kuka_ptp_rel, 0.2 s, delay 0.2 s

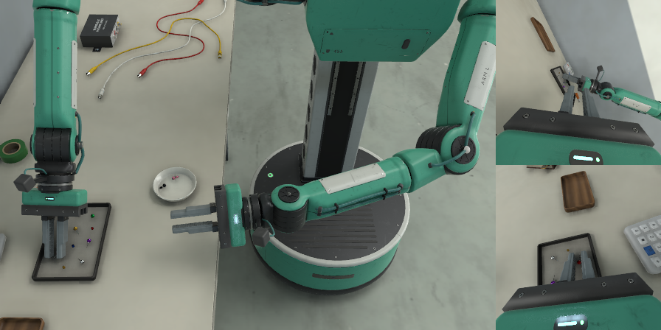R joints -39 111 -6 91 -82 0 13, 587 -657 21, 70 -2 -71, -2 -100 0, 13. L joints 52 -14 -73 60 131 -13 148, 566 -410 97, 16 -99 0, -58 -9 81, 18. Torso joints 576. Camera 1078 -270 830, -67 -1 -75, -2 100 0

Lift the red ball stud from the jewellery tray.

R: PTP_REL {A1 -7.82, A2 5.28, A3 7.31, A4 -6.63, A5 10.37, A6 13.09, A7 -8.55}
L: PTP_REL {A1 0.04, A2 -0.03, A3 -0.06, A4 -0.01, A5 -0.01, A6 0.04, A7 0.04}
